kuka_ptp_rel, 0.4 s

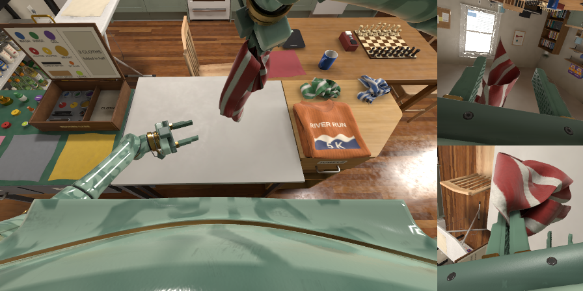R joints 92 27 -80 116 102 -120 11, 468 -74 1333, 57 0 -82, -75 -41 -52, 2. L joints 10 27 -32 74 145 -56 -98, 424 98 1022, 37 -92 -9, 93 37 2, 60. Torso joints 559. Base. Head 0 63. Camera 80 0 1576, 45 0 -89, 0 -100 0

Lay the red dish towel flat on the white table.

R: PTP_REL {A1 0.79, A2 -0.09, A3 0.15, A4 -0.17, A5 0.96, A6 -0.24, A7 0.11}
R: GRIP(0.0)
L: PTP_REL {A1 0.15, A2 -1.44, A3 0.90, A4 -0.90, A5 0.19, A6 -1.72, A7 0.08}
